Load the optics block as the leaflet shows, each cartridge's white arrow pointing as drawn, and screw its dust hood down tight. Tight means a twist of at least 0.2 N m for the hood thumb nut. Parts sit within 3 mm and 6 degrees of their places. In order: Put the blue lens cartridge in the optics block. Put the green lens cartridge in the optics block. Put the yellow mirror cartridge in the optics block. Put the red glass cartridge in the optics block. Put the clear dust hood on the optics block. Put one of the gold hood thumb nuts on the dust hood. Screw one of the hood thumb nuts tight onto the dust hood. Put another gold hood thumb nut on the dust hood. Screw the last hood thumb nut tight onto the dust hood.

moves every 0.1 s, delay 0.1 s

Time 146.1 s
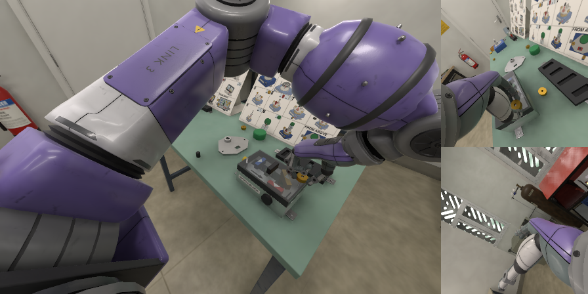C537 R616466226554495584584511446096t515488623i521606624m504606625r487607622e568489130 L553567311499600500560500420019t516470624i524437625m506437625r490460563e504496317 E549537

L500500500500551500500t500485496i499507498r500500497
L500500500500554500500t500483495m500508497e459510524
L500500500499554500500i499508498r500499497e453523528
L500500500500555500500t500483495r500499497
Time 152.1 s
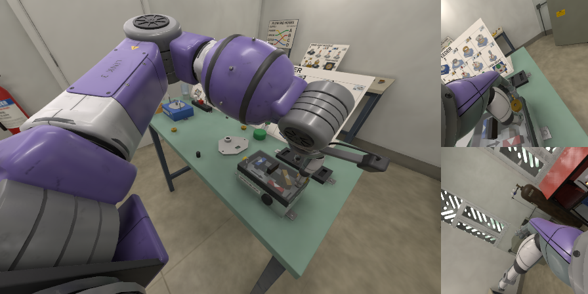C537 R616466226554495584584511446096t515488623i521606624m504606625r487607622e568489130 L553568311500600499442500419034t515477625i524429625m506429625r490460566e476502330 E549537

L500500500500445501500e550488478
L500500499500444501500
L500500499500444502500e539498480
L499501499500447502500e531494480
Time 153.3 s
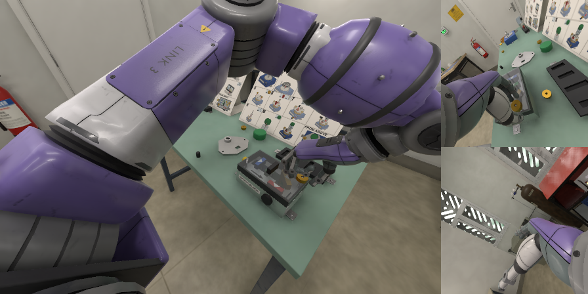C537 R616466226554495584584511446096t515488623i521606624m504606625r487607622e568489130 L553567311500600500578500437034t515477625i524429625m506429625r490460566e507496315 E549537

L500501499500502500500t500494500i500505500m500505500
L500500500500503500500t500495500i500505500m500505500
L500499500500503500500t500495500i500505500m500505500
L500500500500503500500t500500499i500505500m500501500
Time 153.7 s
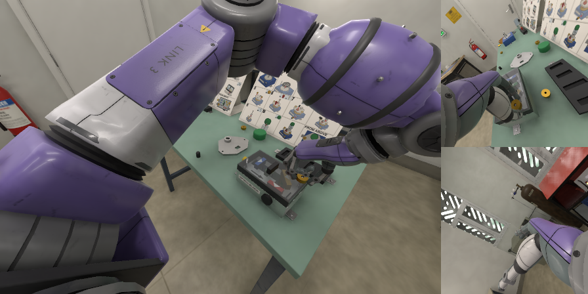C537 R616466226554495584584511446096t515488623i521606624m504606625r487607622e568489130 L553568311500600500576500435022t515471625i524435626m506435626r490460566e507496315 E549537

L500500500500506500500t500495499i499502500m500502499
L500500500500510500500t500488496i499504498m500505497r500500498
L500500500500519500500t501481494i498507497m500508496r500500497
L500500500500530500500t501481494i499509497m500509497e487492504
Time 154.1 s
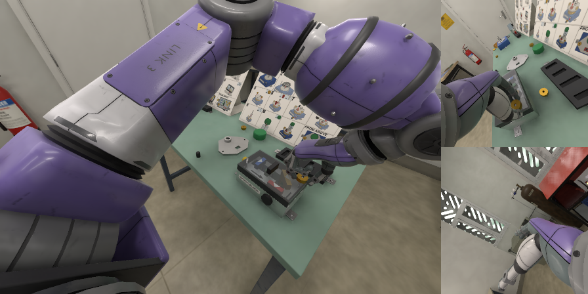C537 R616466226554495584584511446096t515488623i521606624m504606625r487607622e568489130 L553568311500600500567500426020t515470625i524436625m506436625r490460565e506495315 E549537

L500500500500542500500r500500497
L500500500499551500500r500500497e469501518
L500500500499554500500e460514527
L500500500500554500500r500500497e454521529
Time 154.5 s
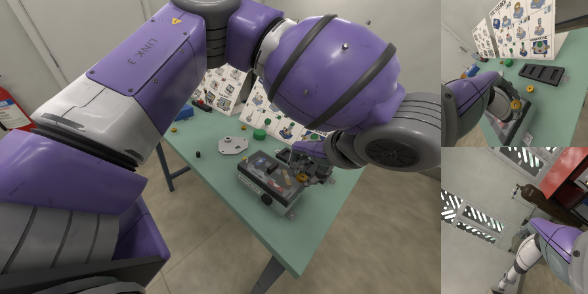C537 R616466226554495584584511446096t515488623i521606624m504606625r487607622e568489130 L553568311499600499507500400018t515470624i524437625m507436626r490460561e497494320 E549537

L500500500500555500500
L500500500500555500500
L500500500499555499500i498507498r500499498e445526516
L500500500499555499500
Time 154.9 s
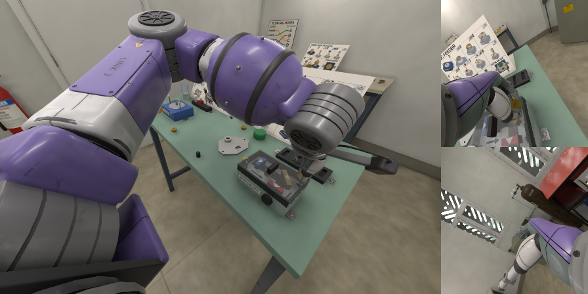C537 R616466226554495584584511447096t515488623i521606624m504606625r487607622e568489130 L553568311499600500430499428018t515470624i524437625m507436626r490460558e476502330 E549537

L500500500500550500500
L500500500500546500500m499509496r500499499
L500500500499542500500
L501499501499542499500
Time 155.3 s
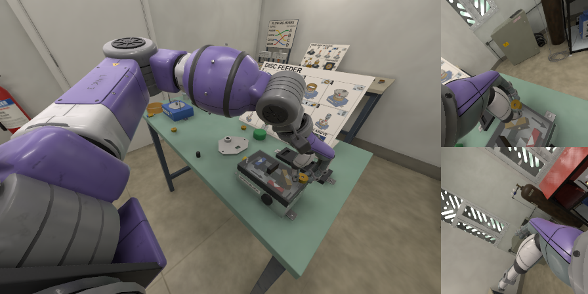C537 R616466226554495584584511446096t515488623i521606624m504606625r487607622e568489130 L553568311499600500400499493018t515470624i524437625m506436625r490458556e459511333 E549537

L501499500500542499500m500508497r500499499e505516503
L501499500500544500500e515529506
L501500500500549500500
L501500500500552500500
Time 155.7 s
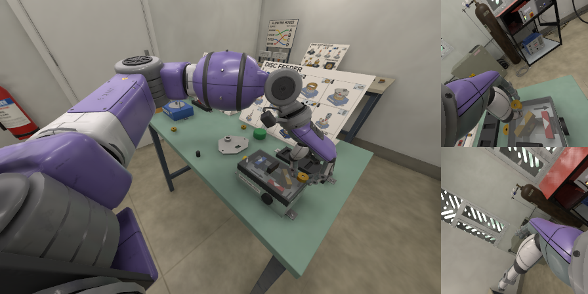C537 R616465226554495584584511446096t515488623i521606624m504606625r487607622e568489130 L553567311499600500416500555018t516470624i524437625m506437625r490457555e460519335 E549537

L500500500500555500500
L500500499500557501500
L500500499500556501500e553500490
L500500499501556501500t497483494i499509497m500507497e553493486
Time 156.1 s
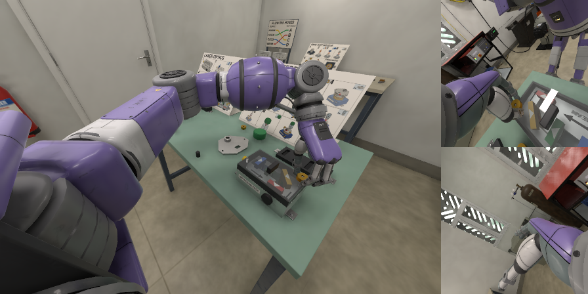C537 R616466226554495584584511446096t515488623i521606624m504606625r487607622e568489130 L553567311501600499483501598018t518469624i524436625m506438625r490457555e477525334 E549537

L500500499501557501500
L499499499501553501500t495483495e542492483
L499499499501543501500e531480484
L498499500502530501500t492483495m501504499
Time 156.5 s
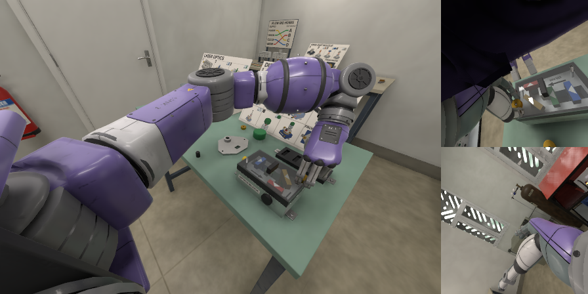C537 R616466226554496584584511446096t515488623i521606624m504606625r487607622e568488130 L553567311501600498557501582017t520469624i524436625m505439624r490457555e497522328 E549537

Re501499499 L499499500502513501500e509491494
hold
hold
hold
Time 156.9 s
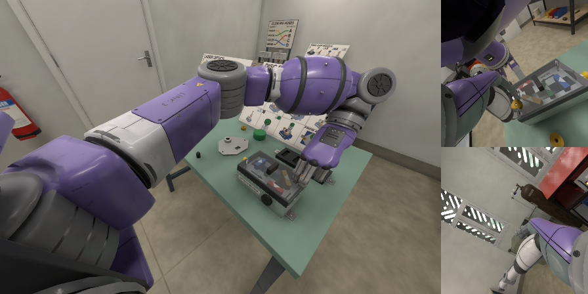C537 R616467226554495584584511446096t515488623i521606624m504606625r487607622e568489130 L554568311500600499571500570018t516470625i524436625m506438625r490457555e502519326 E549537

Lt498491498i499505499m500503499
Lt501500500i500500501m500501500e500493500
L499499500500498500500t500501500i500499500m500499500
L499499500500495500500t500501500i500498500m500498500e497494500
L499500501500487500500t499501499i500497499m500497499e494495503
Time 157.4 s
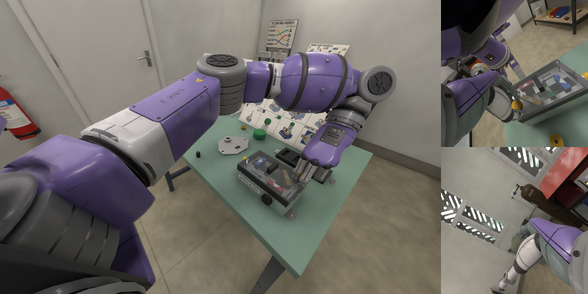C537 R616466226554495584584511446096t515488623i521606624m504606625r487607622e568489130 L554567311500600499569500572021t516472625i524435626m506437625r490457555e502517326 E549537

L500500501501478500500t500502500i500497500m500497500
L500500500500474500500t500507499i500494500m500493500r500501504
L500499500500476500500t500505500i500496500r500501505
L499500500500486500500t499503500m500496500r500501505
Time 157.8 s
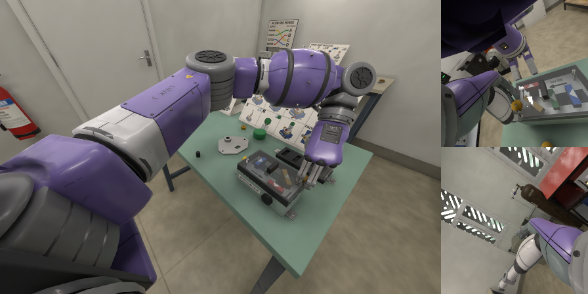C537 R616466226554495584584511446096t515488623i521606624m504606625r487607622e568489130 L553567311500600500543500590031t516476625i524430625m506432625r490458557e497516328 E549537

Lr500501506
L500500500499499500500r500501505
Lr500501504
L500500500500500500500t500495500i499503500m500503500r500501502
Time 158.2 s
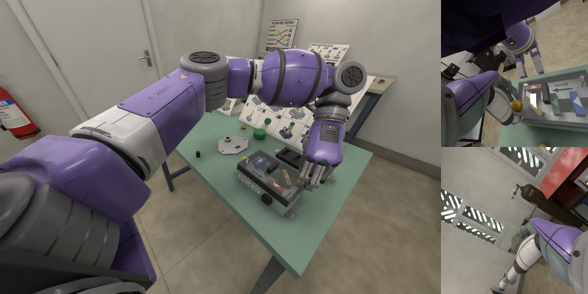C537 R616466226554495584584511446096t515488623i521606624m504606625r487607622e568489130 L553567311500600500535501594034t515478625i524429625m506429625r490459564e494516329 E549537

L501501500t500493500i499505500m500505500
L501502501500501500500i500505500r500500501
L500502501500502500500t500494500i500505500m500505500
Lt500499500i500505500m500505500
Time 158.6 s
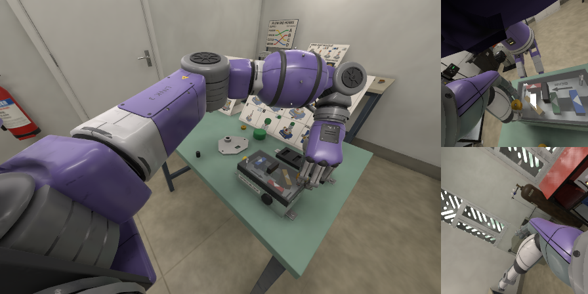C537 R616466226554495584584511446096t515488623i521606624m504606625r487607622e568489130 L553567311500600500536501593023t515472625i524434625m506434625r490460566e494516329 E549537

L500500500500502500500i500505500m500505500
L500500500500502500500t501491498i499503499m500503499r500500499
L500500500500503500500t502475492i498509497m500508496r500500497
L500500500500505500500t504463484i498515494m499514493
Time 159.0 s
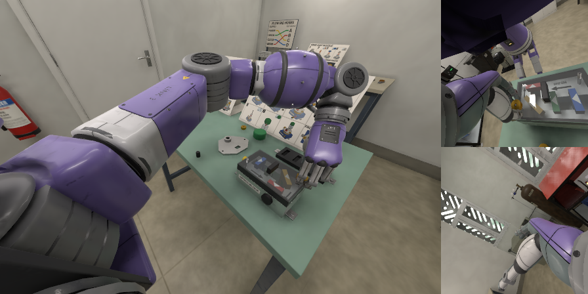C537 R616466226554495584584511446096t515488623i521606624m504606625r487607622e568489130 L553567311500600500538500592021t515472625i524436626m506437626r490460566e495517329 E549537

L500500500500508500500t504462482i498518493m499516492r500500497
L500500499500511500500t503463482i497519493m500517492r500500497
L500500499500516500500r500500497
L500500498500520500500i497519493r500500497
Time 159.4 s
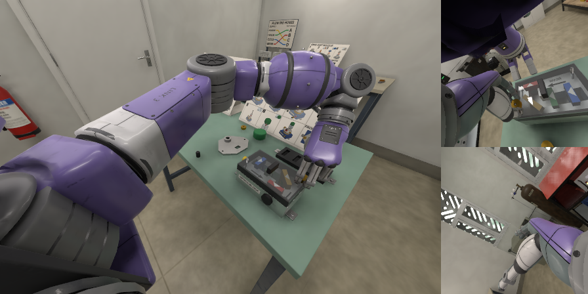C537 R616466226554495584584511446096t515488623i521606624m504606625r487607622e568489130 L554568311500600500551500586017t518468624i524436625m506437625r490460562e497517328 E549537

L500500499501521500500t499464482r500500497
L500500499500522500500e513494492
Re501499499 L500500499500522500500t496464483r500499498e512488491
L499500499500520500500e511485491
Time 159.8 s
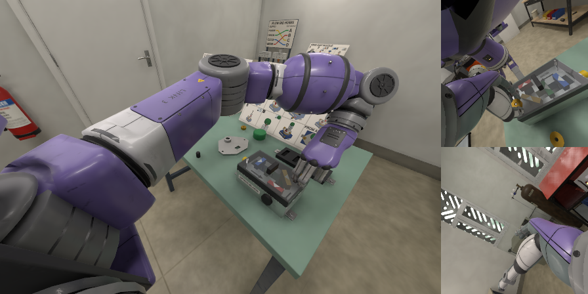C537 R616466226554495584584511446096t515488623i521606624m504606625r487607622e568489130 L554568311500600500572500569016t520468624i525437625m507438625r490460558e503517325 E549537

L499499499500517500500
L499499500501514500500t494464483m499513494r500499499e505493495
L499500500501509500500t492464482
L499500500500503500500
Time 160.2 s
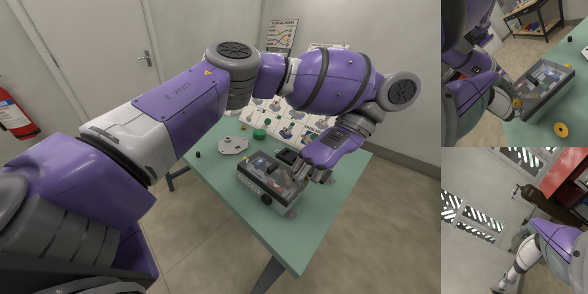C537 R616466226554495584584511446096t515488623i521606624m504606625r487607622e568489130 L554568310500600500588500547015t523468624i525436625m506440624r490458557e506512322 E549537

Lt491464482r499499499
hold
L499499500500502500500t490464482
L499499500500508500500
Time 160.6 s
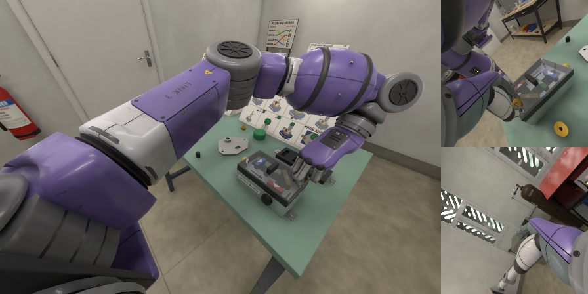C537 R616466226554495584584511446096t515488623i521606624m504606625r487607622e568489130 L554568310500600500589500546015t523468624i525436625m506440624r489457556e507512322 E549537

L499500500500514500500t489464482m500512494e504492495
L499500500500511500500
Lt488464482
hold
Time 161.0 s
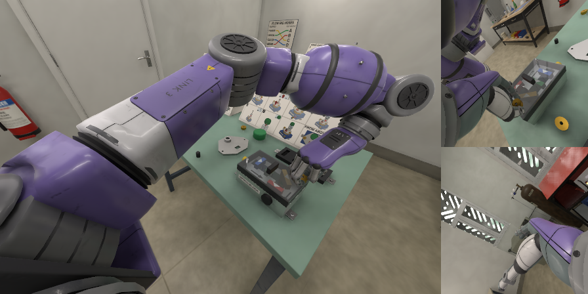C537 R616466226554495584584511446096t515488623i521606624m504606625r487607622e568489130 L554568311500600500594500534015t523468624i525436625m506440624r489457556e508510321 E549537

Lt487464482m499511495
L499499500500502500500
L499500500500508500500
L499500499500513500500
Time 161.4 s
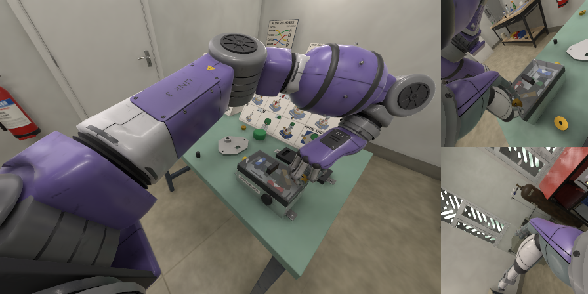C537 R616466226554495584584511446096t515488623i521606624m504606625r487607622e568489130 L554568311500600500595500532015t520468624i525437625m505440624r489457556e508510320 E549537

L499500498500510500500t489465482m501514493
hold
hold
Lt493472488i497513495m501510495
Lt496490497i499505499m501504499
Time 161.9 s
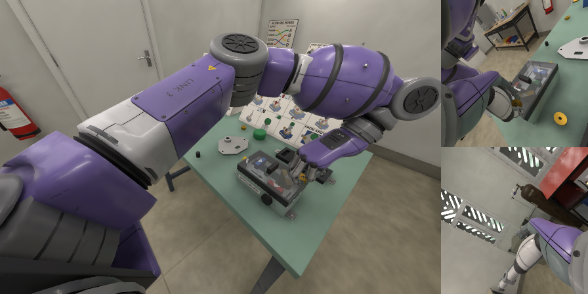C537 R616466226554495584584511446096t515488623i521606624m504606625r487607622e568489130 L554568311500600500597500523015t520468624i525437625m505439624r489457556e508510320 E549537

Lt500501500i500499500m500499500e500494498
L499499499t499501500i500499500
Lt498501500i500498500m500497500
Lt498501500i500498500m500497500
